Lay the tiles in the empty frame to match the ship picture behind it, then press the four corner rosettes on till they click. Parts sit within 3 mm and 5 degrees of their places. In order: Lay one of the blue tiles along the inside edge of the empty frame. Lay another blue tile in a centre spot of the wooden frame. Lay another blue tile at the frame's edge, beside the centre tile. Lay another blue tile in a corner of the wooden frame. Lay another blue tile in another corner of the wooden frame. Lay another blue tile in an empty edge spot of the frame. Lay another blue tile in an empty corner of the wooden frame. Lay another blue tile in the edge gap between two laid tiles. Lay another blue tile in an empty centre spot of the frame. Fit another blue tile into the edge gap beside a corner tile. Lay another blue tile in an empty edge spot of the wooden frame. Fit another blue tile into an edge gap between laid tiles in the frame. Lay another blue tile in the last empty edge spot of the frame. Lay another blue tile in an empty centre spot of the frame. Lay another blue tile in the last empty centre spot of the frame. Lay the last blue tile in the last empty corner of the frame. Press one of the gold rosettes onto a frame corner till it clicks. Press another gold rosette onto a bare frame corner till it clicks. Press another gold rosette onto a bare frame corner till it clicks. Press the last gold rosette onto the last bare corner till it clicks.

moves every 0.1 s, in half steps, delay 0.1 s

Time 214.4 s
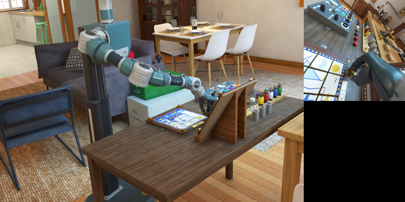C520 R564686712499600500585501552010t515534624i524558626m506558625r490543556l478542550e478608654

R541516550e519536586
R520524525500496500500e507528558
R504522507
R497512499
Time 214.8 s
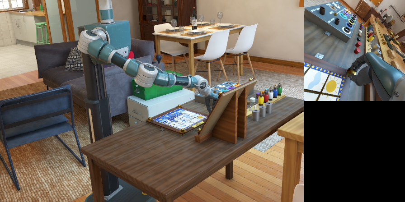C520 R572689721499600500582501557010t515534624i524558626m506558625r490543556l478542550e483614671

R497502499499502498500
Rt502513496i498491496
hold
hold
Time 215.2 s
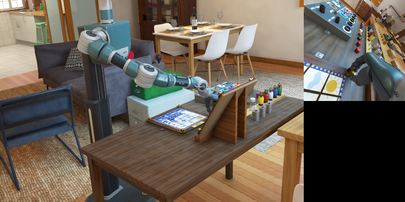C520 R572690721499600500583501556010t515533624i523558625m506558625r490543556l478542550e483615672

R496500498
R496502498
R496504498
R497506499
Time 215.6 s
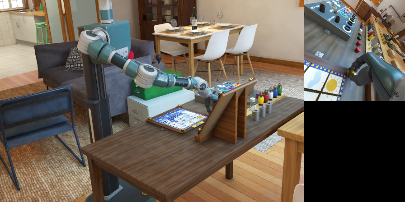C520 R572691720499600499583501556010t515533624i523558625m506558625r490543556l478542550e483616671

R497510502
R497514502i499492497m500495498
hold
hold
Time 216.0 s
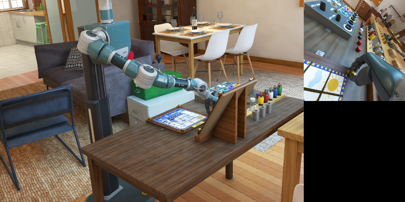C520 R571692720500600500583501556010t515533624i524557625m506558625r490543556l478542550e482617673

hold
R497510499t502521493i498490496m500492496
R497516499t502522492i498489496m499491496
R497522499
R497528499
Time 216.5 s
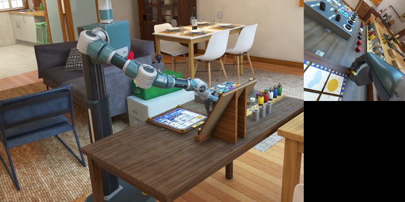C520 R572693720500600500583500556009t515533624i524557625m506557625r490543556l478542550e482617673

R497530499t502523492i497490497m500491496
R497530499
hold
hold
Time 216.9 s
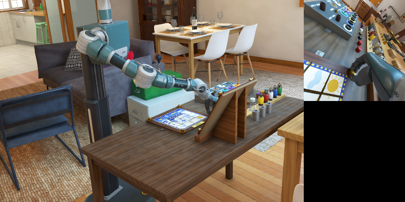C520 R572693721500600500583500556009t514532624i523556625m506556624r490543556l478542550e483617675

R496516498
R496504498
R498498497
R497494499
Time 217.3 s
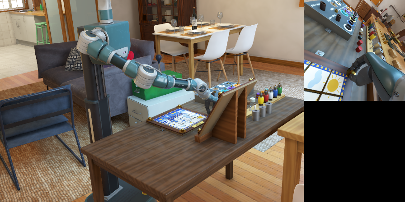C520 R572693720499600500583501556009t515533624i523557625m506557625r490543556l478542550e483617674

R497492499
Rt502522492
R498494501t502520493
Rt502519494
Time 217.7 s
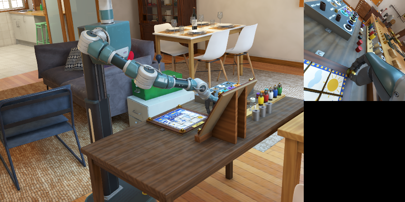C520 R571692720499600499583501556009t515533624i523558626m506557625r490543556l478542550e482617672

Rt502518494i499490496m499492496
Rt501509497i499495498m500496498
R498496501t500501500i499500500m501500500
R498498501t500499500i499501500m500501500
R498500501t500499500i500502500m500501500
Rt500499500i500502500m500502500
Rt500498500i500503500m500503500
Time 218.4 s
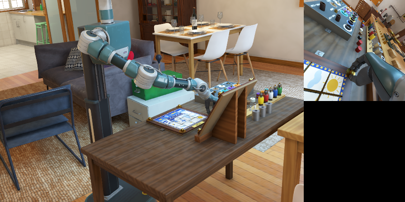C520 R572692720500600500583501556014t515530625i523559626m506559626r490543556l478542550e482617673

R497496499t500492500i500509500m500509500r500499504l500499503
R497490499t500488500i500514500m500514500
R496478498t500484500i500517500m500517500r500498507l501498506
R494462494500498500500t500483500i500518500m500518500r500499504l501499503
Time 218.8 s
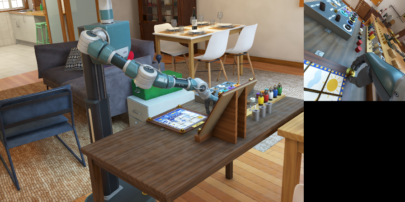C520 R572691720499600499583501556034t515521625i523571626m506570626r490541559l478541553e482616671

R484446477500494500500t500484500i500516500m500516500l501498504e494474448
R471434450500488500500t500491499r500500502l501499503e484466422
R462426426500482500500
R457420418500480500500m500502500r500500502
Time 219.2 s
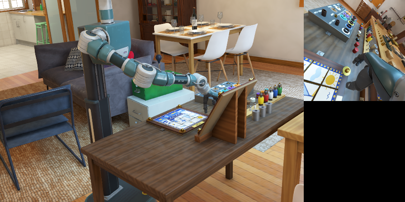C520 R569682715500600499581501559067t515505625i523588626m506587626r490541563l479539557e481612662

R456420416501480502500r500500502l500500501
R456420416501480502500
R458426420501480502500
R462432429500482500500r500500501
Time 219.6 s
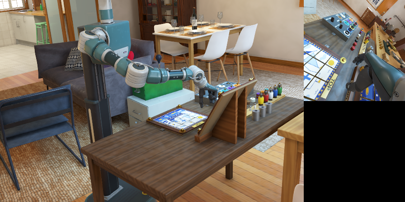C520 R561667698500600500572500569069t515505624i523589626m506589626r490540565l479539559e472605644

R468444442498486501500e471470457
R476458458498490501500e480476470
R485474474499494503500e489484483
R493488490501496502500
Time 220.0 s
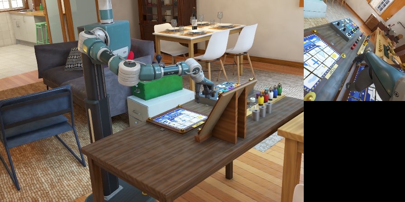C520 R554655686500600499565500576069t515505624i523589626m506589626r490540566l479539559e466600635

R498496501
hold
hold
hold
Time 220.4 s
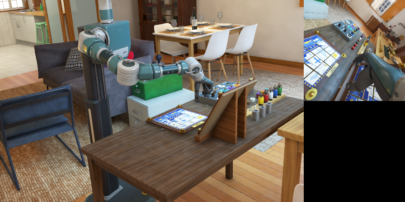C520 R554654684499600500563500578069t515505624i523589626m506589626r490540566l479539559e465599634

hold
R498500501
R498502501
hold
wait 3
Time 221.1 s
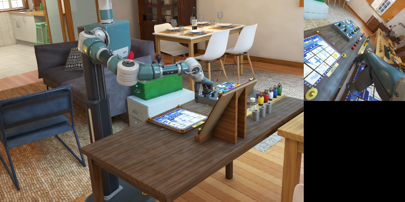C520 R553654684499600500563500578069t515505624i523589626m506589626r490540566l479539559e465599634

hold
hold
hold
hold
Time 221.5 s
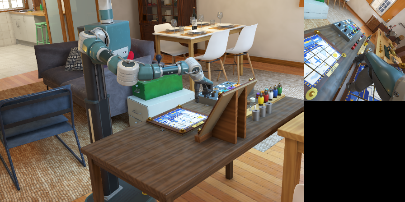C520 R553654684499600500563500578069t515505624i523589626m506589626r490540566l479539559e465599634

hold
hold
hold
hold
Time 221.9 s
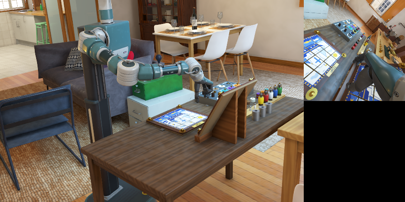C520 R553654684499600500563500578069t515505624i523589626m506589626r490540566l479539559e465599634

done
